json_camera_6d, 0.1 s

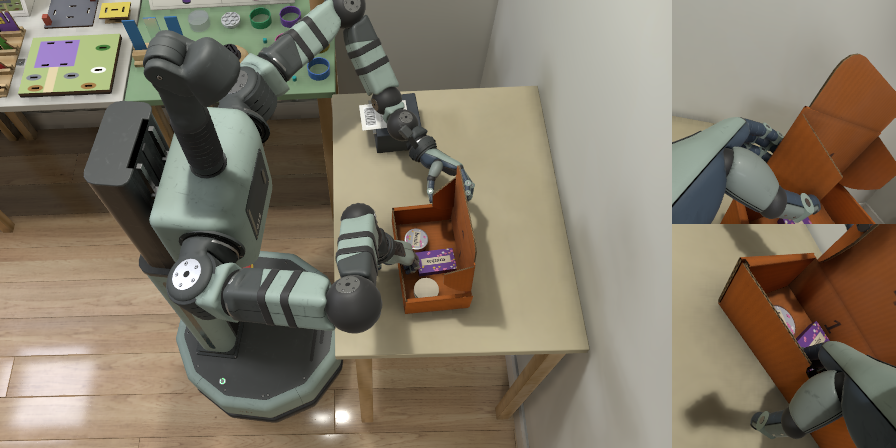R 126 90 1457, -12 50 86, 97 -12 21, 48, tips 13 9 105, 18 70 105, 3 70 105, -11 70 102. L 243 -56 1392, -1 96 -27, -100 0 6, 58, tips 12 -3 104, 18 -73 105, 3 -74 105, -10 -73 102. Base. Camera 2155, -5 -47 -88
{"right": {"position": [0.126, 0.090, 1.457], "rotation": [-0.206, -0.859, 0.468, 0.971, -0.120, 0.206], "gripper": 0.048, "thumb": [0.013, 0.009, 0.105], "index": [0.018, 0.070, 0.105], "middle": [0.003, 0.070, 0.105], "ring": [-0.011, 0.070, 0.102]}, "left": {"position": [0.243, -0.056, 1.392], "rotation": [-0.060, -0.272, -0.960, -0.998, 0.003, 0.061], "gripper": 0.058, "thumb": [0.012, -0.003, 0.104], "index": [0.018, -0.073, 0.105], "middle": [0.003, -0.074, 0.105], "ring": [-0.010, -0.073, 0.102]}, "base": [0.000, 0.000, 0.000]}

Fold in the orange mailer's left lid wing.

{"right": {"position": [0.124, 0.093, 1.462], "rotation": [-0.209, -0.859, 0.467, 0.968, -0.113, 0.225], "gripper": 0.052, "thumb": [0.013, 0.009, 0.105], "index": [0.020, 0.077, 0.105], "middle": [0.004, 0.070, 0.105], "ring": [-0.010, 0.071, 0.102]}, "left": {"position": [0.256, -0.046, 1.387], "rotation": [-0.046, -0.274, -0.961, -0.995, 0.093, 0.021], "gripper": 0.058, "thumb": [0.012, -0.003, 0.104], "index": [0.018, -0.074, 0.105], "middle": [0.003, -0.074, 0.105], "ring": [-0.010, -0.073, 0.102]}, "base": [0.000, 0.000, 0.000]}
